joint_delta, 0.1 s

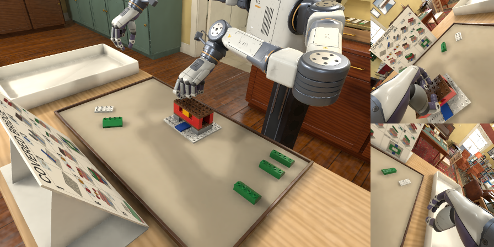R joints 93 40 -87 96 66 -69 48, 637 -138 181, 0 -1 -100, 98 21 0, 17, tips 15 30 124, 24 63 125, 7 63 125, -10 40 66, -21 39 60. L joints 79 52 -85 131 45 -93 92, 481 183 98, 1 0 -100, -97 -26 -1, 15, tips 17 -25 105, 18 -67 106, 6 -43 72, -10 -40 64, -22 -39 58. Torso joints 650. Base. Camera 729 860 519, -27 -76 -59, -95 31 3

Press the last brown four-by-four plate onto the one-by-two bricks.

Rt500500500i500500500m500500500r500500499l500500500 L491499495501488502506505t500502501i499495501m500500503r500500502l500500501 B500500500
